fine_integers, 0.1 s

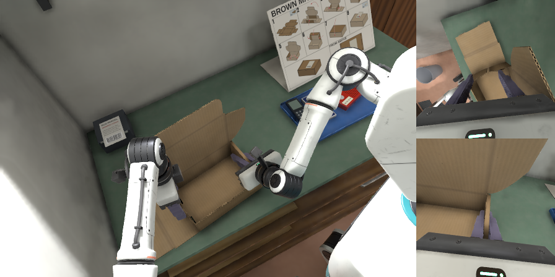R 517 17 33, 81 -14 -57, -17 -99 0, 9. L 502 262 113, 0 0 -100, 91 -41 0, 75. Base. Camera 146 326 833, 50 -30 -81, -67 -72 -15
51675,1691,3317,27066,-2341,14226,943,50235,26204,11269,26401,16978,65,7472,0,0,0

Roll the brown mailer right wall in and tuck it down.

52133,267,3214,27057,-2067,14323,762,50953,27445,11111,27669,14815,65,3472,2,-1,0
